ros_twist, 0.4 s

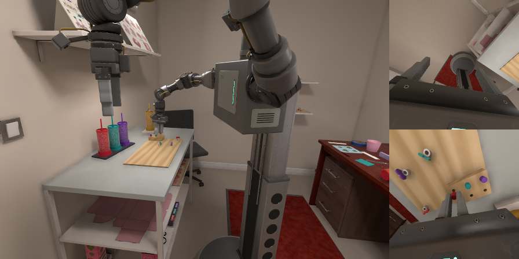R 395 -653 933, 0 0 -100, 85 -52 0, 12. L 548 319 1300, 0 0 -100, 0 -100 0, 110. Base. Camera 461 806 1380, -21 -93 -28, -98 22 2

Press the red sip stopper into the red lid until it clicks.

right_twist: {linear: {x: -0.001, y: 0.002, z: 0.084}, angular: {x: 0.00, y: 0.00, z: 0.00}}
right_gripper: {position: 0.000}
left_twist: {linear: {x: 0.000, y: 0.000, z: 0.000}, angular: {x: 0.00, y: 0.00, z: 0.00}}
left_gripper: {position: 0.110}
cmd_vel: {linear: {x: 0.000, y: 0.000}, angular: {z: 0.000}}
